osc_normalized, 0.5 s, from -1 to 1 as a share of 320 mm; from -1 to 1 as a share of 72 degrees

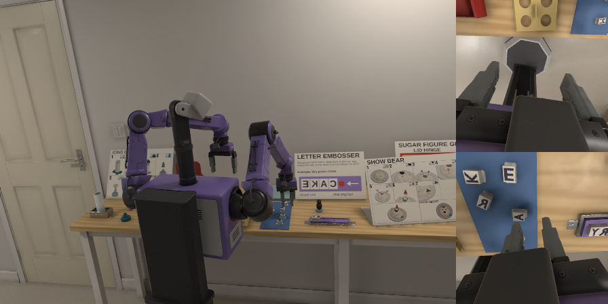R 543 -233 79, 0 -1 -100, 31 -95 0, 31. L 384 7 296, 0 0 -100, 0 -100 0, 94. Base. Camera -1015 -634 837, 88 38 -29, 37 -92 -9

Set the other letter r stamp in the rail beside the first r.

[0.021, 0.197, -0.088, 0.002, 0.003, 0.540, 0.35, 0.000, 0.000, 0.000, 0.000, 0.000, 0.000, -1.00, 0.000, 0.000, 0.000]
